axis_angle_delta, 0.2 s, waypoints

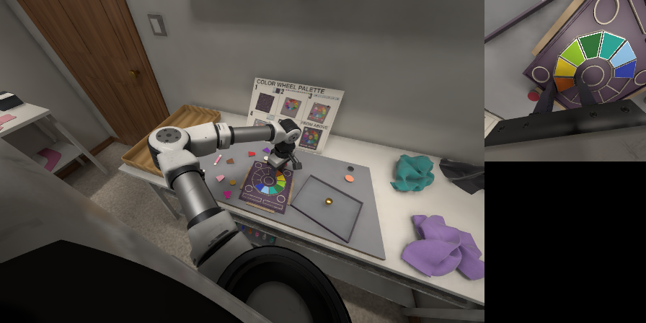R 691 98 800, 0 0 -100, -92 40 0, 40. Base. Camera 239 36 1361, 59 30 -75, 46 -89 0

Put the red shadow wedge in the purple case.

position: 0.0 0.0 1.2; rotation: 0.00 0.00 1.00 0.5; gripper: 4.7
